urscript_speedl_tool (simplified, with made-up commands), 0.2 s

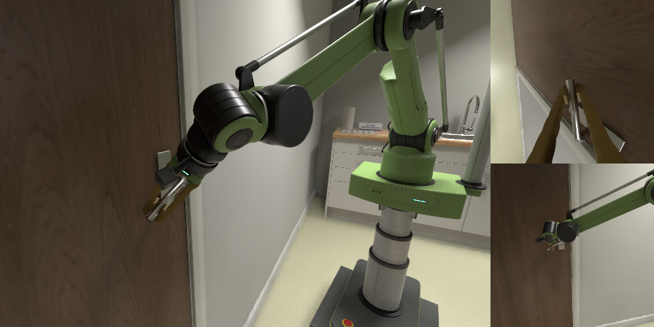R -175 216 433, -58 75 33, -79 -61 0, 11. Camera 1195, 0 26 97, 100 -1 0

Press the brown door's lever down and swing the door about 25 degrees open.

speedl(in_tool([-0.020, -0.046, 0.036, 0.15, -0.50, -0.41]), a=5)
rq_move(254)
